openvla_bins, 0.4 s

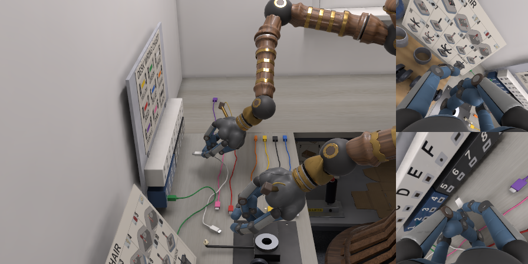R 25 72 1669, -70 55 46, 70 67 25, 0, tips 0 23 141, 12 3 177, 0 -24 105, -10 4 176. L 94 210 1087, -74 55 39, -67 -67 -31, 0, tips 0 -22 141, 20 0 178, 0 25 104, -20 0 178. Base. Camera 962, -6 -87 -49

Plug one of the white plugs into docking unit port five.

108 138 132 127 115 122 0 128 128 128 128 128 128 128 128 128 128 128 128 128 128 128 128 128 128 0 128 128 128 128 128 128 128 128 128 128 128 128 128 128 128
